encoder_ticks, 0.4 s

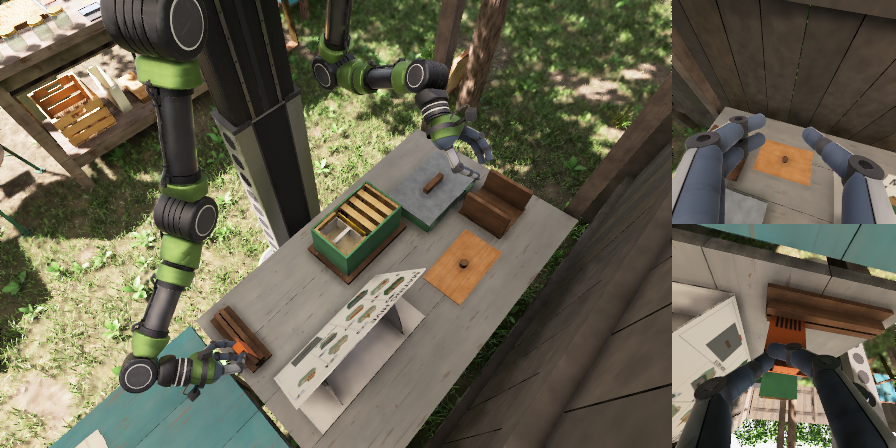R joints 63 20 49 53 -98 106, 346 -479 112, -8 62 -78, -95 -29 -14, 6, tips 0 -17 144, 12 -9 142, -12 21 146. L joints 0 -20 138 32 -61 83, 506 200 406, 79 21 -57, 26 -97 0, 39, tips 0 29 146, 12 -28 147, -12 -28 146. Torso joints 831. Base. Camera 740 -409 1090, -43 32 -84, 68 73 -6
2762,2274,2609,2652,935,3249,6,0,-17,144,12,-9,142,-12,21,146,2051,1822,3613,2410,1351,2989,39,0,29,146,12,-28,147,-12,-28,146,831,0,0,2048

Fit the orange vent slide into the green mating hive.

2744,2198,2850,2643,861,3320,0,0,-4,138,12,-10,141,-12,3,141,2050,1822,3612,2409,1351,2990,40,0,29,146,12,-28,147,-12,-28,146,831,0,0,2048
